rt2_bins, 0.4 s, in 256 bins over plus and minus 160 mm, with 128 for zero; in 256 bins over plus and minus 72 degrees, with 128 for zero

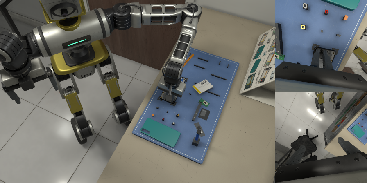R 359 -183 381, 0 0 -100, 0 100 0, 110. L 369 309 29, 0 0 -100, -77 -64 0, 11. Base. Camera 910 -45 1059, -52 19 -83, 40 92 -4

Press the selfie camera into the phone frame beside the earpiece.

0 128 128 128 128 128 128 0 128 128 132 128 128 128 228 128 128 128
